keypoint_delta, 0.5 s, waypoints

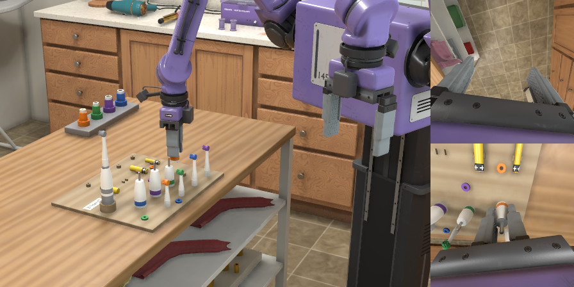R -100 671 1625, 0 100 0, 22 0 98, 22. L 226 408 1042, 0 100 0, 62 0 -79, 94. Base. Camera 742, 0 37 93, 100 0 0

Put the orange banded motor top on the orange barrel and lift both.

R406482600504500509498500492 L499500501500500499500500499 B500500500
